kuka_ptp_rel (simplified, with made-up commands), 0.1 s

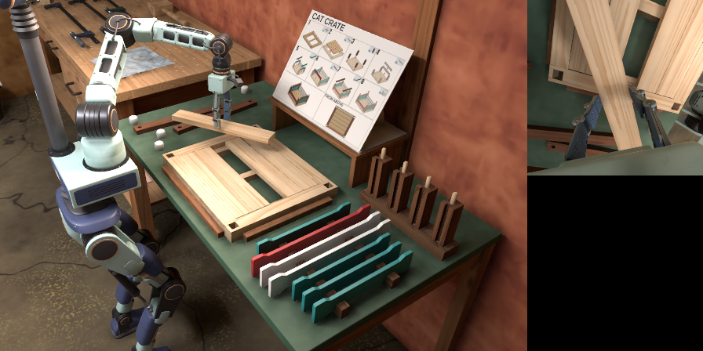R joints 122 -60 91 105 58 83 13, 476 14 133, -6 -3 -100, -84 -54 7, 63. Torso joints 363. Base. Camera -249 -1382 1001, 44 68 -58, 84 -54 0

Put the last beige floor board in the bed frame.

PTP_REL {A1 3.42, A2 -0.10, A3 -0.13, A4 0.19, A5 0.00, A6 0.12, A7 0.05}
GRIP(53.1)
